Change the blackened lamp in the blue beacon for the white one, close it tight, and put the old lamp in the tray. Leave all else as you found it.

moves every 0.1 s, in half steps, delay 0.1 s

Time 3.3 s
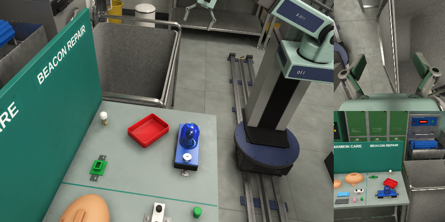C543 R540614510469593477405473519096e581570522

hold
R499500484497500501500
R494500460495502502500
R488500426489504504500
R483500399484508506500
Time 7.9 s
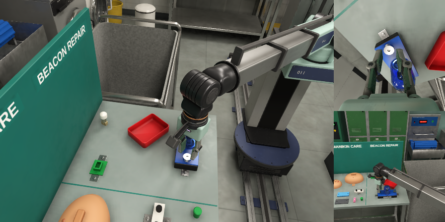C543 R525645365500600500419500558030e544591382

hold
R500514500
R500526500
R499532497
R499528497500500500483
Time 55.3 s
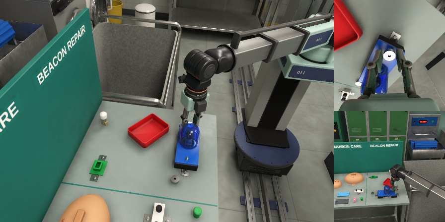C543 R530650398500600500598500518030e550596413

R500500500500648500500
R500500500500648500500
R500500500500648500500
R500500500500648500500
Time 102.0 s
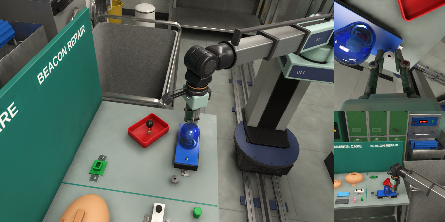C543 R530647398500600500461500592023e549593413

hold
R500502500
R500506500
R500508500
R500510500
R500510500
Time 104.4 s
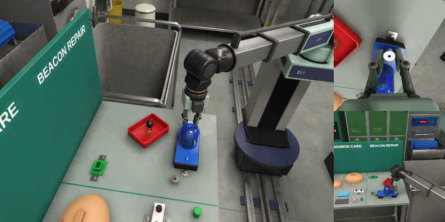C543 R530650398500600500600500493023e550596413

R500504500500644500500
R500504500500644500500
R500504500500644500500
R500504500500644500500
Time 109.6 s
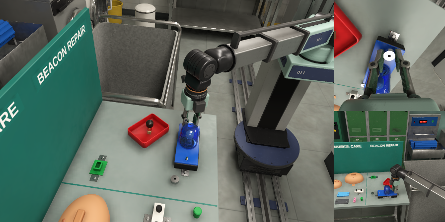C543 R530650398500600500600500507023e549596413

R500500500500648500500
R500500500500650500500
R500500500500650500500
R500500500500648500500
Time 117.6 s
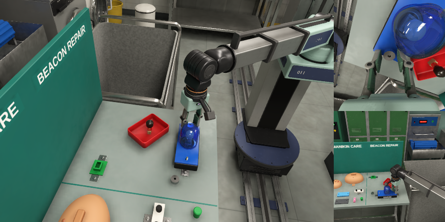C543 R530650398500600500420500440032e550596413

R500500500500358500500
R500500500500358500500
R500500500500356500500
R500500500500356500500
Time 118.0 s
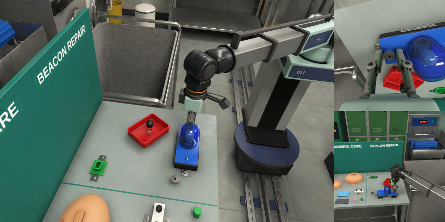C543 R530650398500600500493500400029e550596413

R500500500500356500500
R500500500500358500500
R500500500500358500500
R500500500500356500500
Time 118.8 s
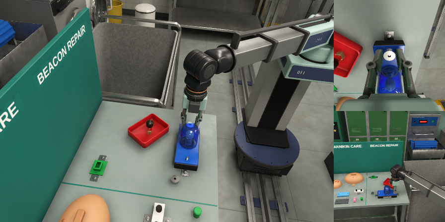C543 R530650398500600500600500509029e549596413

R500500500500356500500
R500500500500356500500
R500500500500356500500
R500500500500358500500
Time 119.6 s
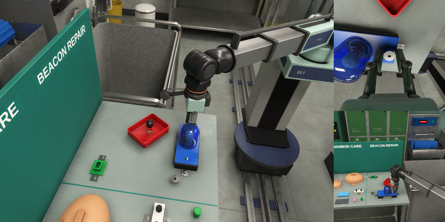C543 R530650398500600500477500597029e549596413

R500500500500450500500
hold
hold
hold
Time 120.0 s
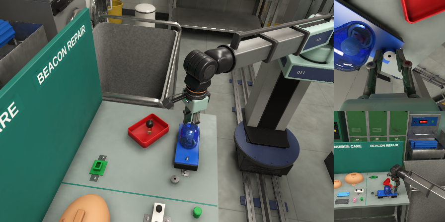C543 R530650398500600500456500590029e550596413

R500500500500502500489
R500500500500512500500
R500500500500552500500
R500500500500596500500
R500500500500628500500
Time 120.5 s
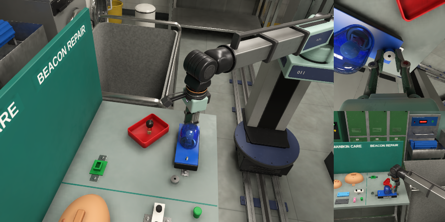C543 R530650398500600500481500598024e549596413

R500500500500640500492
R500500500500644500500
R500500500500644500500
R500500500500644500500
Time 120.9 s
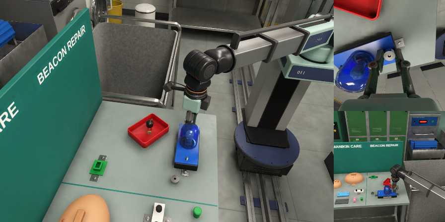C543 R530650398500600500561500579024e549596413

R500500500500642500500
R500500500500642500500
R500500500500644500500
R500500500500644500500
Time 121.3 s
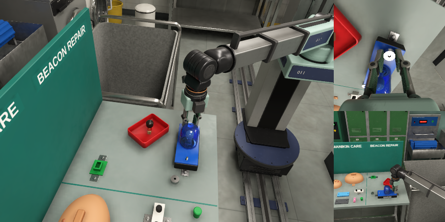C543 R530650398500600500600500505024e549596413

R500500500500644500500
R500500500500644500500
R500500500500644500500
R500500500500642500500
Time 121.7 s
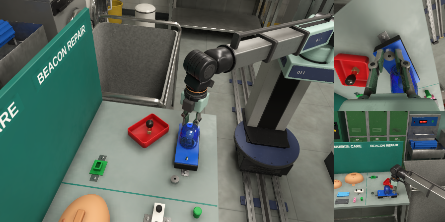C543 R530650398500600499569500427024e550596413

R500500500500642500500
R500500500500644500500
R500500500500644500500
R500500500501644498500
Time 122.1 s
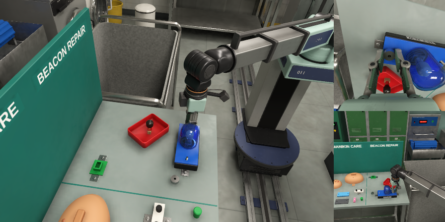C543 R530650398500600500489500401024e550596413

R500500500501642498500
R500500500500644500500
R500500500500644500500
R500500500500644500500
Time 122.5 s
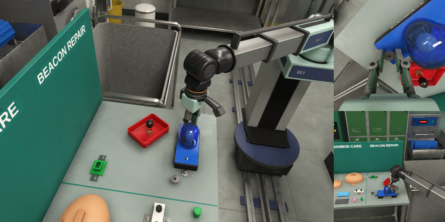C543 R530650398500600500417500444024e550596413

R500500500500642500500
R500500500500642500500
R500500500500636500500
R500500500500594500500
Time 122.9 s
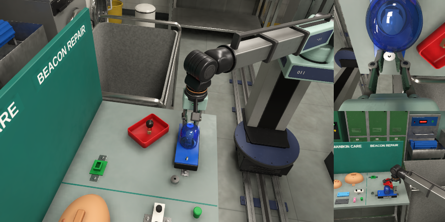C543 R530650398500600500403500525024e550596413

R500500500501538498510
R500500500501462498506
R500500500500404500500
R500500500500368500500
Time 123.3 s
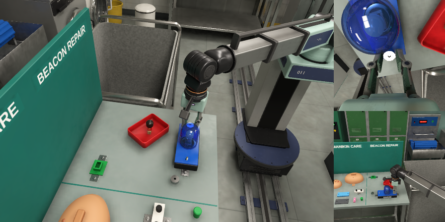C543 R530650398500600500402500520030e549596413

R500500500500356500500
R500500500500352500500
R500500500500350500500
R500500500500350500500
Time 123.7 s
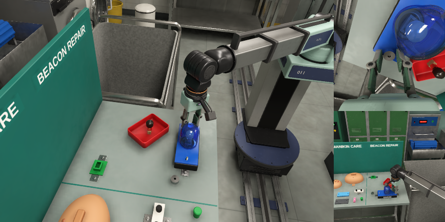C543 R530650398500600500422500437030e550596413

R500500500500352500500
R500500500500352500500
R500500500500352500500
R500500500500352500500
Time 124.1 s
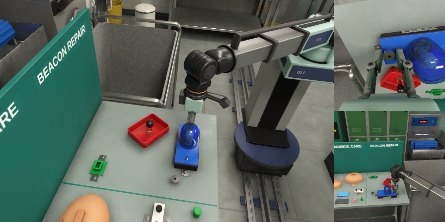C543 R530650398500600500500500400030e550596413

R500500500500352500500
R500500500501352498500
R500500500500352500500
R500500500500352500500
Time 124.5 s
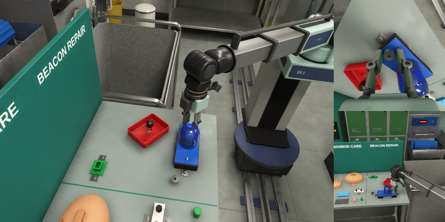C543 R530650398500600500578500437030e549596413

R500500500500352500500
R500500500500352500500
R500500500500352500500
R500500500500352500500
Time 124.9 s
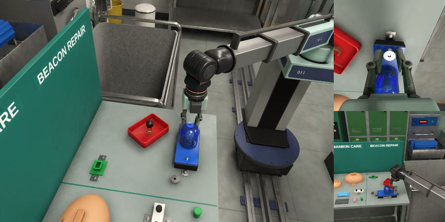C543 R530651398500600500598500522030e549596413

R500500500500352500500
R500500500500352500500
R500500500500352500500
R500500500500352500500
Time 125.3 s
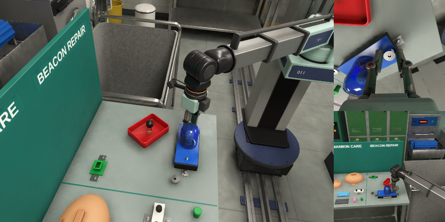C543 R530651398500600500544500590030e549596413

R500500500500360500500
R500500500500402500500
R500500500500460500483
R500500500500536500500
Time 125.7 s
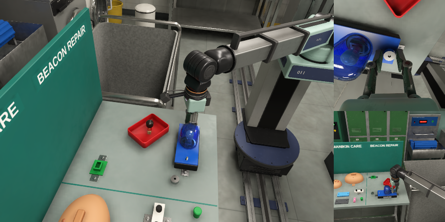C543 R530651398500600500483500599030e549596413

R500500500500596500500
R500500500500634500500
R500500500500646500500
R500500500500648500500
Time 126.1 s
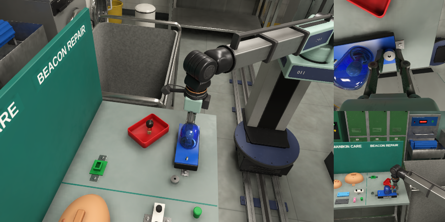C543 R530651398500600500548500588024e549596413

R500500500500648500500
R500500500500648500500
R500500500500648500500
R500500500500648500500
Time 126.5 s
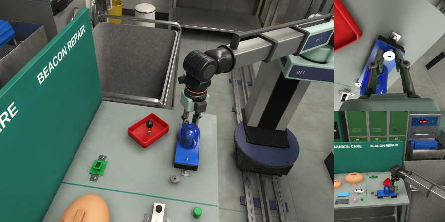C543 R530651398500600500598500518024e549596413

R500500500500648500500
R500500500500648500500
R500500500500648500500
R500500500500648500500
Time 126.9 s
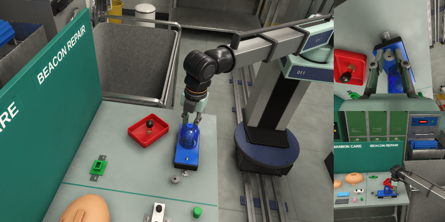C543 R530651398500600500576500435024e550596413

R500500500500648500500
R500500500500648500500
R500500500500648500500
R500500500500650500500
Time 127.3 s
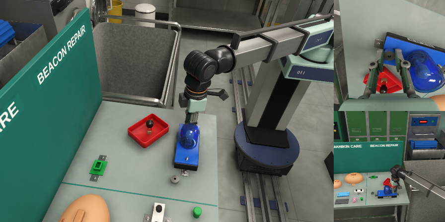C543 R530651398500600500497500400024e550596413

R500500500501650498500
R500500500501650498500
R500500500500648500500
R500500500500644500500
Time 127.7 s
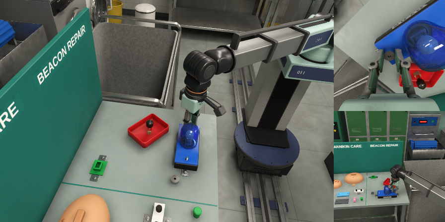C543 R530651398500600500421500439024e549596413

R500500500500640500500
R500500500500626500500
R500500500500608500500
R500500500500572500500
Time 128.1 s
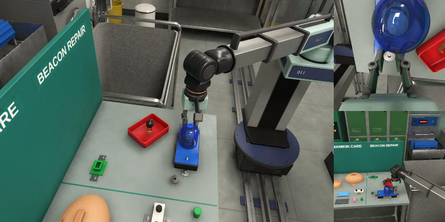C543 R530651398500600500401500511024e549596413

R500500500500536500500
hold
hold
hold
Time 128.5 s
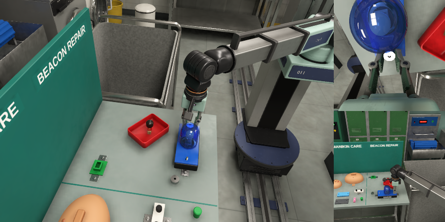C543 R530651398500600500403500526023e549596413

R500500500500502500510
R500500500500502500507
hold
hold
R500496500
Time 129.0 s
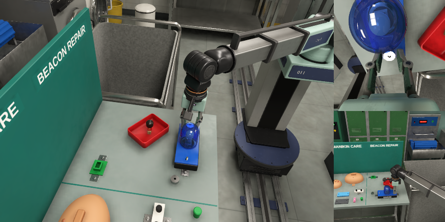C543 R530651398500600500404500526030e549596413

R498474499500498500500
R496450498500490500500
R485424491500460500500
R474416481500426500500
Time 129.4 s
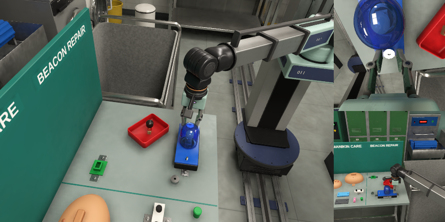C543 R529645398500600500403500523030e549590412

R461428471500394500500
R454450465500374500503
R453472463500364500500
R455484459500360500505
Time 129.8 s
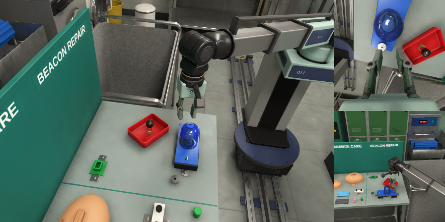C543 R523634393500600500408500461030e541581407

R460490457500360500500
R465494453500360500500
R469498448499360502503
R473500445499360502500
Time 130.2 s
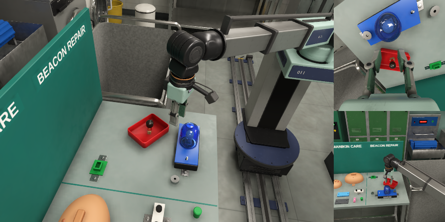C543 R516632385500600500468500405038e534579399

R476502442500362500500
R481504442500362500500
R485510442500360500500
R489514442500360500500
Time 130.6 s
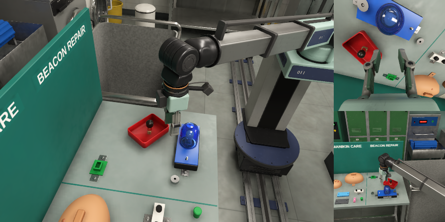C543 R511632375500600500549500413038e530580389

R492518446500360500500
R496522447500360500500
R503526451498360499500
R507530452498360499500
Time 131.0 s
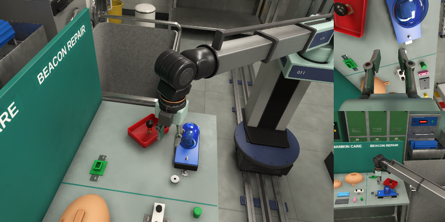C543 R510635365500600500598500479038e529583380

R510534454500360500500
R513538458499360502500
R517540459500360500500
R520544461498362499500
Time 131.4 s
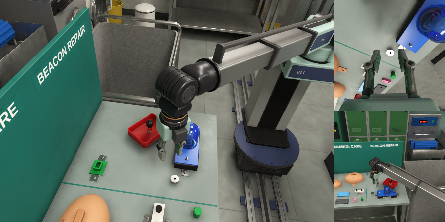C543 R512642357500600500580500559038e531589373

R520542463500370500500
R517538468500384500500
R512524479500420500500
hold
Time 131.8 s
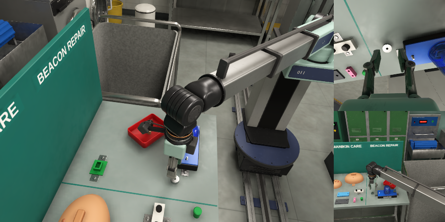C543 R515649351500600500517500598038e533595368

R502504496
hold
hold
R500522500
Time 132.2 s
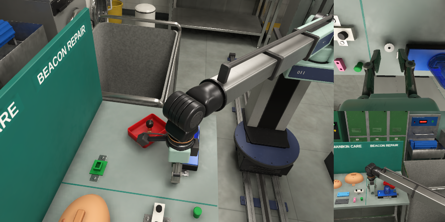C543 R516650350500600500507500600038e534595368

R500540500
R500552500
R500544500
R502528501
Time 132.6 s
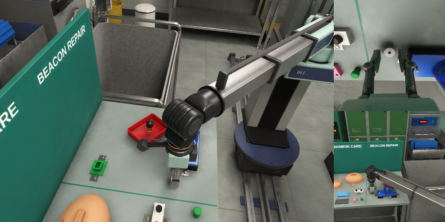C543 R516657350501600500507500600038e534601368

hold
R500504500
R500500500499500502475
hold
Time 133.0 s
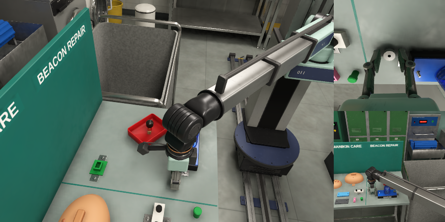C543 R516659350500600500507500600038e534603368

hold
hold
hold
hold
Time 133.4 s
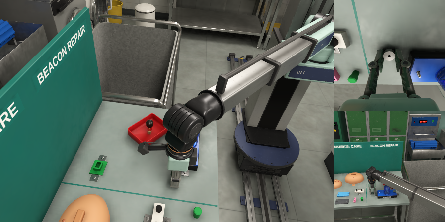C543 R516659350500600500507500600024e534603368

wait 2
R500476500
R501452503500496500500
R510428516500480500500
R522424534500460500500
R537444557501434498500
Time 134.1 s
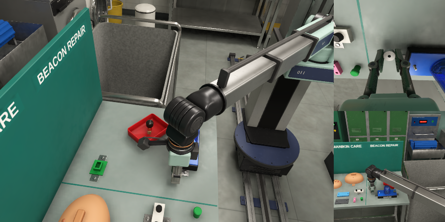C543 R517650352500600500501500600024e536594370

R546472572501418498500
R541500563501426498500
R528512544500448500500
R514512522500472500500
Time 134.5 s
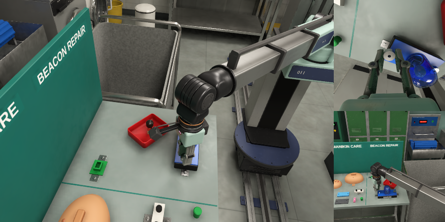C543 R524646363500600500459500591024e542592380

hold
hold
hold
hold
